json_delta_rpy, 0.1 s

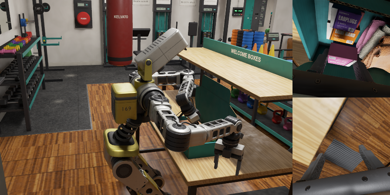R 305 -424 80, 0 0 -100, 70 -71 0, 80. L 317 -101 109, 49 0 -87, 0 100 0, 55. Base. Camera -286 -1321 750, 23 91 -33, 97 -24 2

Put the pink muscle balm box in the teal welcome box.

{"left": {"position": {"x": 1.1, "y": -1.2, "z": -9.6}, "rotation": {"roll": 0.1, "pitch": -0.3, "yaw": -0.2}, "grip": 0.48}}
